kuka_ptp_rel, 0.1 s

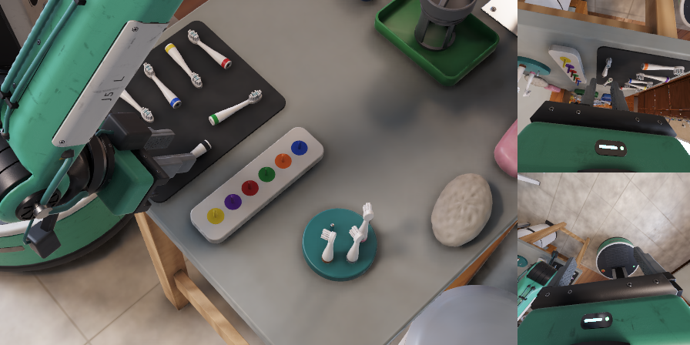R joints 102 4 -77 77 -81 106 -104, 572 84 313, 0 0 -100, 0 -100 0, 110. L joints -56 137 21 117 102 -86 6, 385 433 51, -48 51 -71, -73 -68 0, 27. Torso joints 529. Camera 756 546 757, -44 -2 -90, -5 100 0

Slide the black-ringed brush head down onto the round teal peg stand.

L: PTP_REL {A1 -0.62, A2 -0.43, A3 -0.58, A4 0.10, A5 -0.98, A6 0.70, A7 0.23}
L: GRIP(23.0)
